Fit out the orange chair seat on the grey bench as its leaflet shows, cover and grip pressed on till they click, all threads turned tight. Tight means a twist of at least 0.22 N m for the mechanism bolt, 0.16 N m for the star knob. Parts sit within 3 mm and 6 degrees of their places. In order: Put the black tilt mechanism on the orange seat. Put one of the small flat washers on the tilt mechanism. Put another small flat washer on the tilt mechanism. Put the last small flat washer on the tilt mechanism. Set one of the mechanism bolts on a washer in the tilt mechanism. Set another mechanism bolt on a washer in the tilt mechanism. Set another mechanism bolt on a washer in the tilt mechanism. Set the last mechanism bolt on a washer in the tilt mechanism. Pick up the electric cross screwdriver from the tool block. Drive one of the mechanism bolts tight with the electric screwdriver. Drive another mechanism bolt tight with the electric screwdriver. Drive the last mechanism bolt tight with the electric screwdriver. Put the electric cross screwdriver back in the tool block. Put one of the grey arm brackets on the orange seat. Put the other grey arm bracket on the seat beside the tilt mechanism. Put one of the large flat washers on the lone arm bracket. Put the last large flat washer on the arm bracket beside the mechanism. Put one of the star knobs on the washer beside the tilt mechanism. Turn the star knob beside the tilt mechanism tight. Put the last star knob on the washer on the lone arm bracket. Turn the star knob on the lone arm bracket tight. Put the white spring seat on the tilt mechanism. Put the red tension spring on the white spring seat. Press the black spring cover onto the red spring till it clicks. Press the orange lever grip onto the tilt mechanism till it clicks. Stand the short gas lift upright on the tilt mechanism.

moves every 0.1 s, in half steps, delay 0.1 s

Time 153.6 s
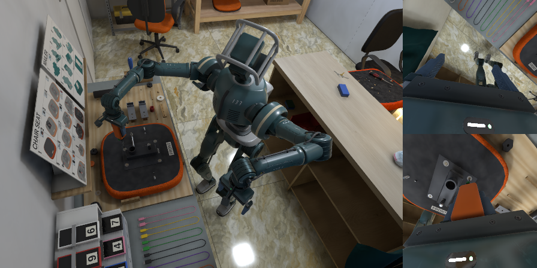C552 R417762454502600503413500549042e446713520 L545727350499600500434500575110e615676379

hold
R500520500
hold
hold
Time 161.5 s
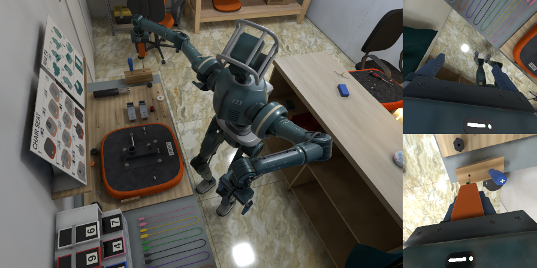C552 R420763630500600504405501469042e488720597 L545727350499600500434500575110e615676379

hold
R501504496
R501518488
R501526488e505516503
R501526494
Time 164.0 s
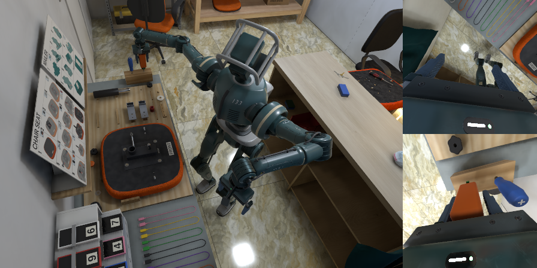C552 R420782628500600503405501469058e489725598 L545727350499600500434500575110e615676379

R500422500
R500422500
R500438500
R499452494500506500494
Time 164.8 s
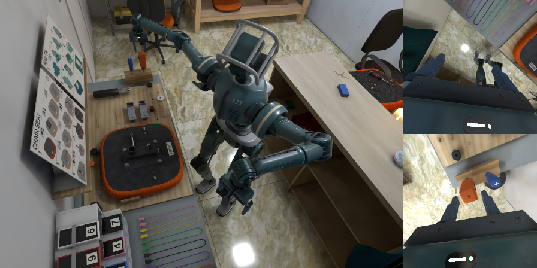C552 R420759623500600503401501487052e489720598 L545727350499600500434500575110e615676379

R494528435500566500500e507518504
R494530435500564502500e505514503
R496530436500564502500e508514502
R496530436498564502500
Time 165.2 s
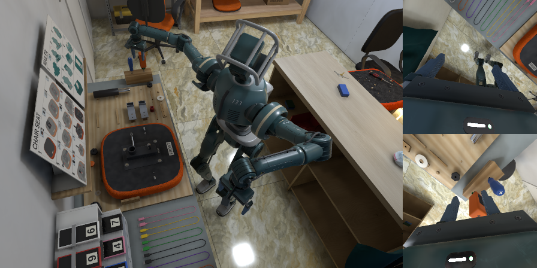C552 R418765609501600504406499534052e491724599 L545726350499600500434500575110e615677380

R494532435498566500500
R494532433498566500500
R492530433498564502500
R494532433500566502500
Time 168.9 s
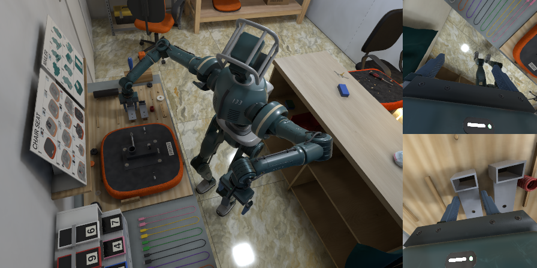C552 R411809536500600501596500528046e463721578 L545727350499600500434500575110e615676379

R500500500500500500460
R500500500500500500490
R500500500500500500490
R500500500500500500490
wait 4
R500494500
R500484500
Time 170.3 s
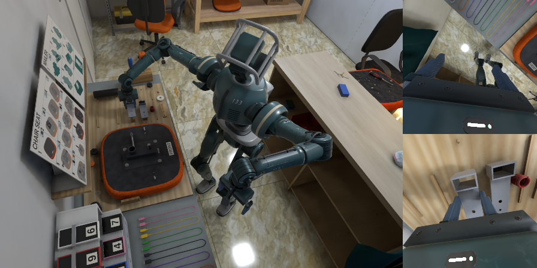C552 R411801537500600501596500528044e465720580 L545727350499600500434500575110e615676379

R503402486500494500500
R510398472500482498500
R519414443500462500500
R526442416500444500500
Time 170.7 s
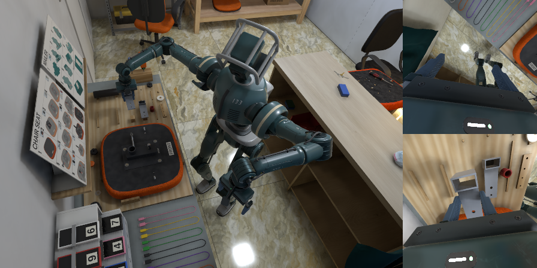C552 R412780532500600501593499537044e467719582 L545727351499600500434500575110e615676379

R532462400500436500500
R535474397500434500500e461478453 Le500500502
R535484397500434500500e461472444
R532486399498434500500
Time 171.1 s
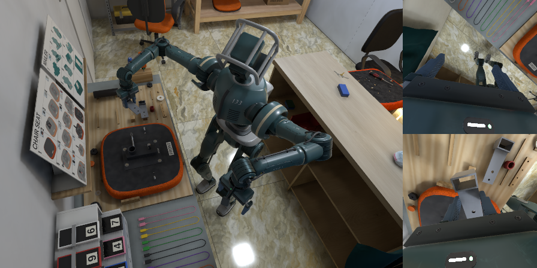C552 R419773510500600501565499576044e461716575 L545727350499600499434500575110e615676379

R534490401500434498500
R534490399500434500500
R534490399498436500500
R535490397498434500500
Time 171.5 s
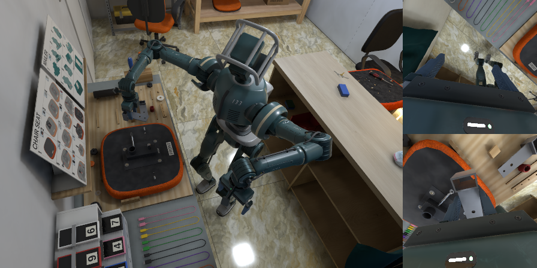C552 R427771488500600501520499598044e452711560 L545727350499600499434500575110e615676380

R532490399500434500500
R534490401500434500500e480484412
R534490401498434500500e486482411
R532490400498434500500e491490408
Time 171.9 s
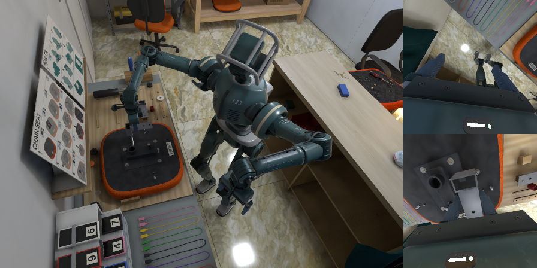C552 R434770466501600501470500595044e447708541 L545727350499600499434500575110e615676380

R534490399500434500500e498492407
R534490401500434502500e504492407
R532488400498434502500e510494406
R532488399498434500500
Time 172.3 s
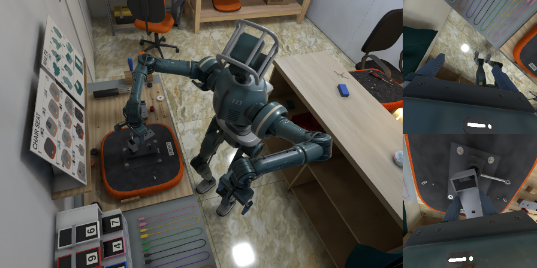C552 R441768444500600500428500569044e446706521 L545727350499600500434500575110e615676380

R534490399500434500500
R534492399500434502500
R534498401500434502500
R532508400500434500500
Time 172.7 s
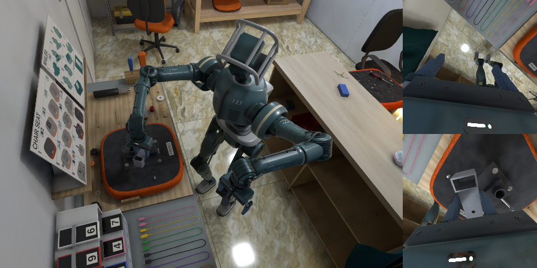C552 R449767421500600501403500526044e452707499 L545727350499600500434500575110e615676380

R531530404500438500500e557524406
R530552410498442502500e561536409
R520572435498456502500e552544431
R510582461498472502500
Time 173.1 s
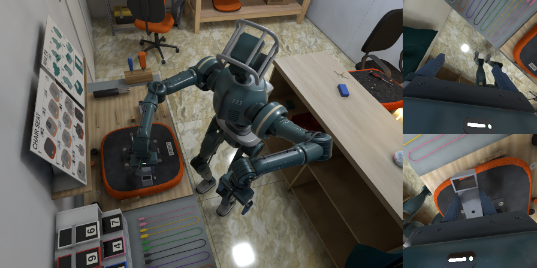C552 R456775402501600501402501481044e464713477 L545727350499600500434500575110e615676380

R501572484500488500500
R499550496
R498524500500500502500
hold
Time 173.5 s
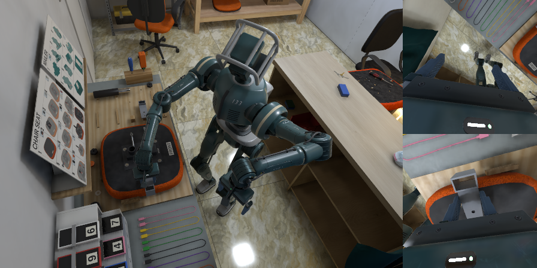C552 R456789398501600501404501472044e470723471 L545727350499600500434500575110e615676380

hold
hold
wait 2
R500496502
hold
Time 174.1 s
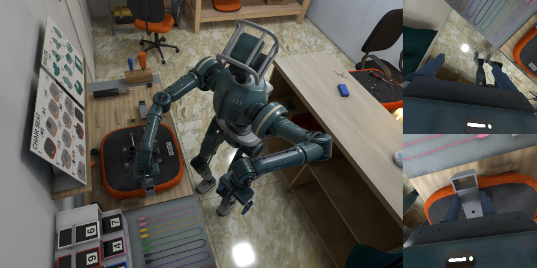C552 R456790398500600501404500472044e470723471 L545727350499600500434500575110e615676380

hold
hold
R515502505
R533506509
R539508510
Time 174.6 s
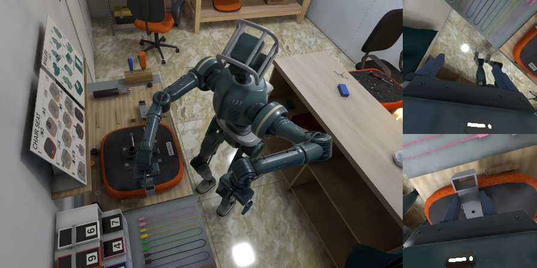C552 R457790399500600501404500472044e469723472 L545727350499600500434500575110e615676380

R534508512
R521508507
R508508502
R500512500
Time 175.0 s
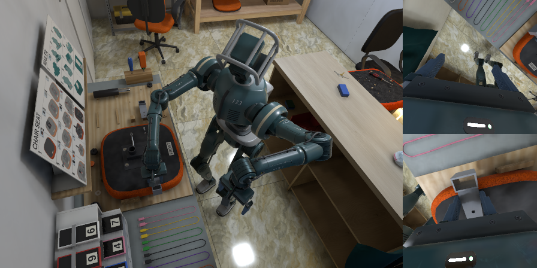C552 R464792401500600500404500472044e467723474 L545727350499600500434500575110e615676380

R500512500
R500506500
hold
hold
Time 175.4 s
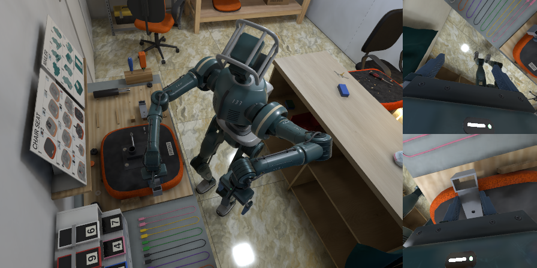C552 R464795401500600500404500472044e467725474 L545727350499600500434500575110e615676380

R500506500
R500514500e502504498
R500516500e502506498
R500512500e502504498
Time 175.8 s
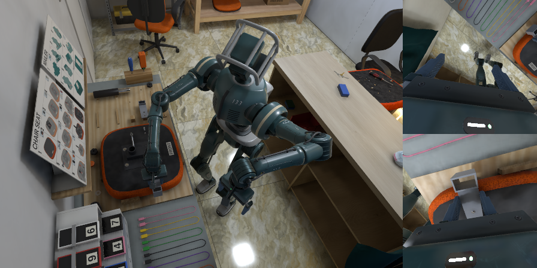C552 R464797401500600501404500472044e467725474 L545727350499600500434500575110e615676380

R502514500e502506498
R502512500e502502500
R500506500
hold
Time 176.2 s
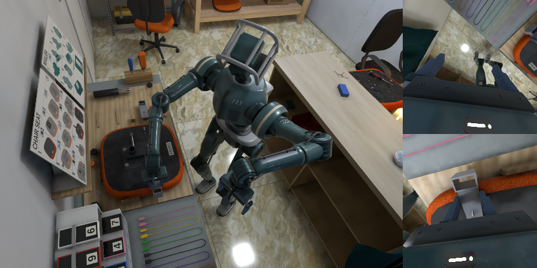C552 R464800401500600500404500472044e468727473 L545727350499600500434500575110e615676380

hold
hold
R500500500500500500512
hold
hold
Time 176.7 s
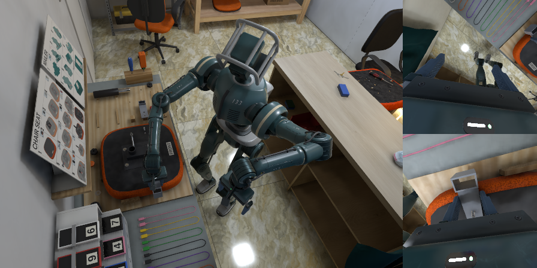C552 R464800401500600500404500472050e468727473 L545727350499600500434500575110e615676380

hold
R500490500
R500470500
R500446500500500500496
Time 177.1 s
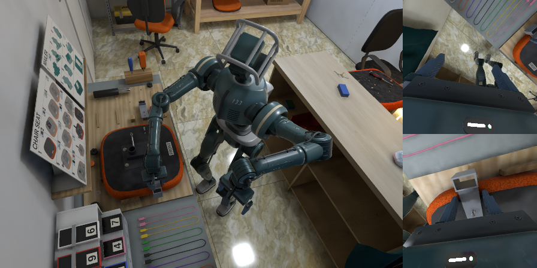C552 R464798401500600500404500472056e468726473 L545727350499600500434500575110e615676380

R500426500
R497414514500508500500
R492412535500522500500e467446540
R485428560500538498500e456446562
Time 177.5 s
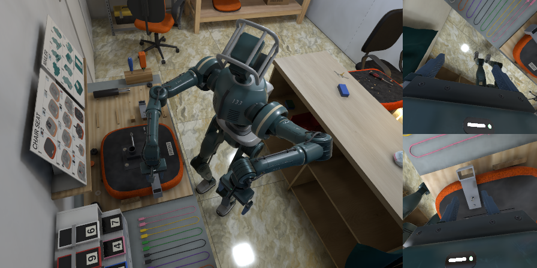C552 R464782402500600500403500477052e465719476 L545727350499600500434500575110e615676380

R478456583500554498500
R475480599500562498500
R474494603500564500500
R474500603502566500500
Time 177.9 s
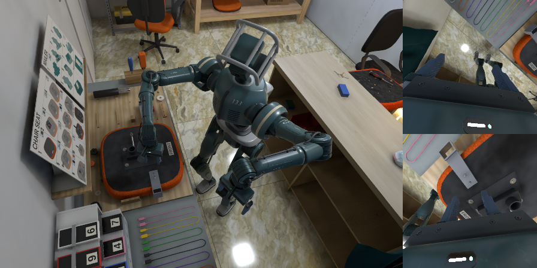C552 R459773421500600499401500516052e454710492 L545727350499600500434500575110e615676380

R473502605502568498500e470486602
R474504603500566498500
R474504603500566498500
R474504601502566498500
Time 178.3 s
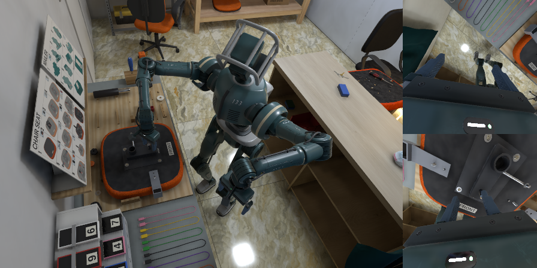C552 R453773443500600499421501562052e447707514 L545727350499600500434500575110e615676380

R474502601502566500500
R474502603502566500500
R476502601500564498500e513502601
R475502599500564498500
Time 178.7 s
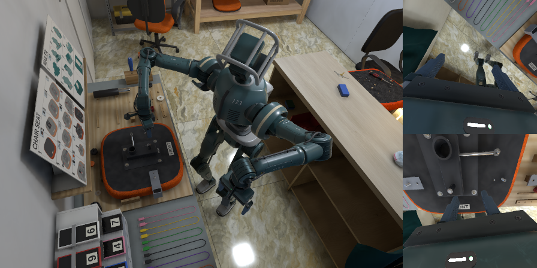C552 R448773465500600500461500592052e446709537 L545727350499600500434500575110e615676380

R475502599502566500500
R475502599502566500500
R474502601500566500500
R474502603500564500500
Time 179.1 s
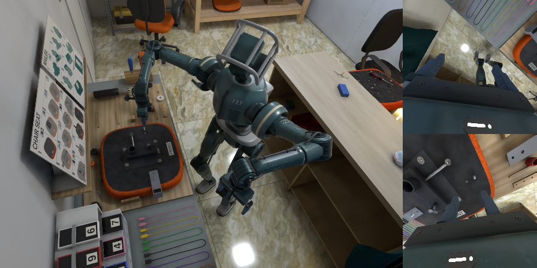C552 R442774487500600500509500600052e452711558 L545727350499600500434500575110e615676380

R476502603502564498500
R474502603502566498500
R474504601502564500500
R475508599500564500500
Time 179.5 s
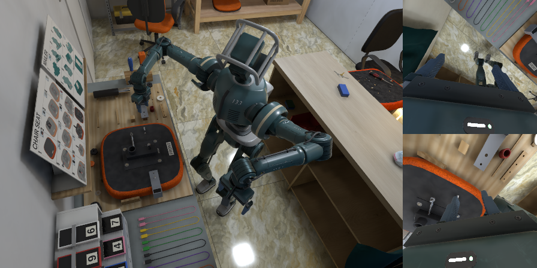C552 R437774510501600500556500583052e463717577 L545727350499600500434500575110e615676380

R474516601500566500500
R475532597502562500500
R476554593502558500500e552526536
R482574574500548500500
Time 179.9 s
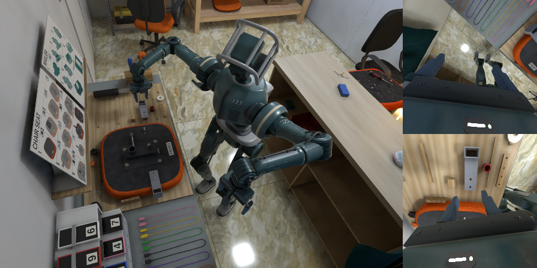C552 R431780532501600501588499548052e475722589 L545727350499600500434500575110e615676380

R487586548500532500500
R494580527502516500500
R498558510
R500536502
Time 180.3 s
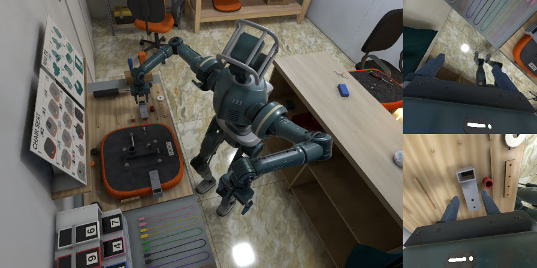C552 R429797542501600501596499528052e480725593 L545727350499600500434500575110e615676380

R500514500500500500500
hold
hold
hold
R500514498
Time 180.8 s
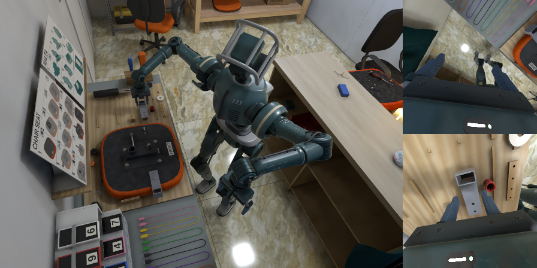C552 R429800542501600501596499528052e479724592 L545727350499600500434500575110e615676380

R500528498
R500534500
R500530500
R500524502
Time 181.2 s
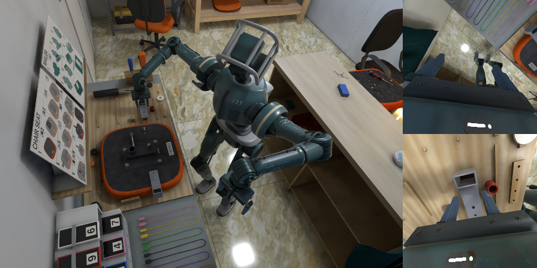C552 R429805542501600501596499528052e478724591 L545727350499600500434500575110e615676380

R500518500
R500510500
hold
R500500500
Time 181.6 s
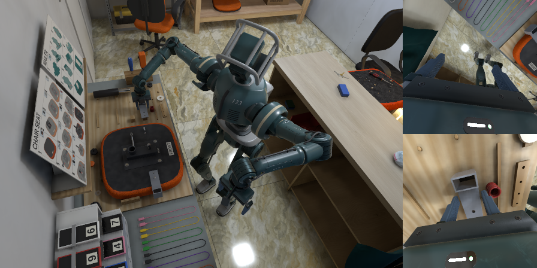C552 R429809542501600501596499528052e476723590 L545727350499600500434500575110e615676380

R500500500500500500460
R500500500500500500460
R500500500500500500460
R500500500500500500490
R500500500500500500490
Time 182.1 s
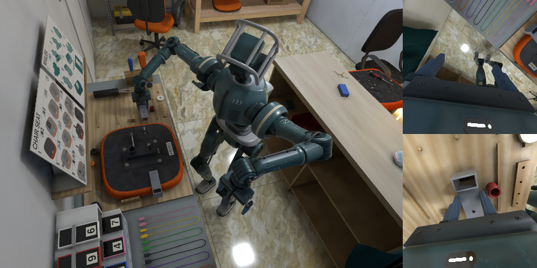C552 R429809542501600501596499528044e476723590 L545727350499600500434500575110e615676380

R500500500500500500490
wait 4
R500492500
R500484500
R501470496
R504460489
R511452470
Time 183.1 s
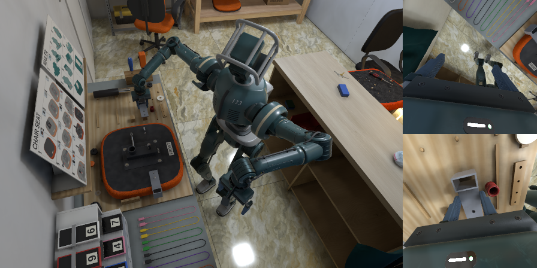C552 R429806542501600501596499528044e477723591 L545727350499600500434500575110e615676380

R517450450
R525454430
R533460415
R535462405
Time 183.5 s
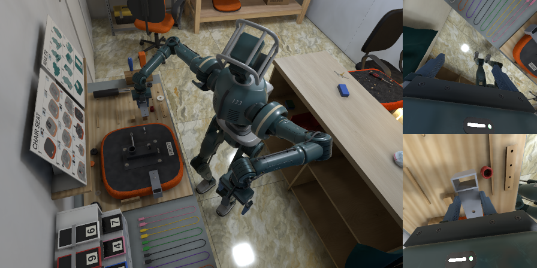C552 R433796531500600501596499528044e475723589 L545727350499600500434500575110e615676380

R536462401
R534468407
R532478419
R523496442e467484456
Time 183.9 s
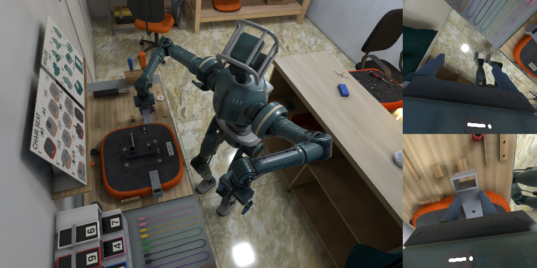C552 R440788510500600501596499528044e464719579 L545727350499600500434500575110e615676380

R513508466e480488469
R505508487
R501502496
hold
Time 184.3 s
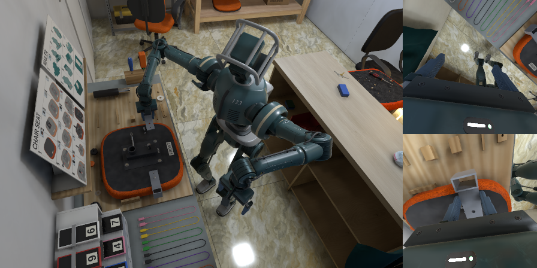C552 R444789501501600501596499528044e459717572 L545727350500600500434500575110e615676380

hold
R484502497
R469506493
R461508490
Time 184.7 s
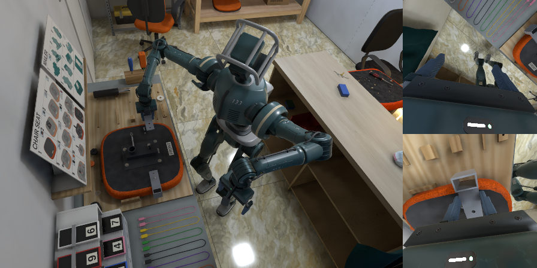C552 R443789501501600501596499528044e458717572 L545727350499600500434500575110e615676380

R465510490
R479508493
R494508499
R500512500
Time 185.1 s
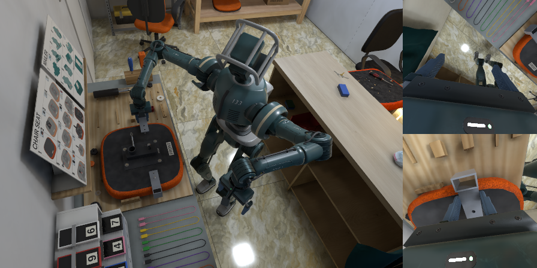C552 R436792499501600501596499528044e456717568 L545727350499600500434500575110e615676380

R500514500
hold
R500500500
hold
